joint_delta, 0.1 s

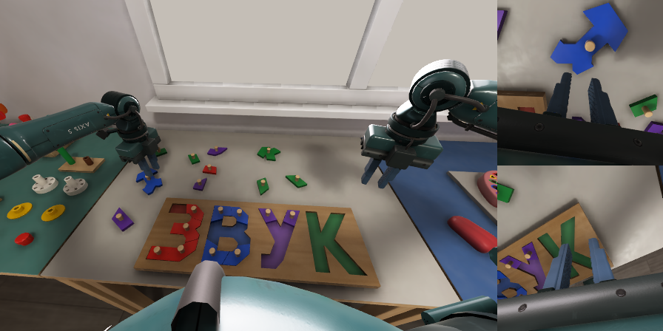R joints 79 82 -69 125 -85 100 75, 341 -346 172, 0 0 -100, -53 -85 0, 24. L joints 85 28 -91 64 -92 86 -81, 584 202 72, -1 0 -100, 90 -44 -1, 24. Torso joints 296. Base. Camera 110 -15 489, 71 -14 -69, -19 -98 0

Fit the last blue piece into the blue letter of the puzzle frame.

L489491497424496487399500 B500500500
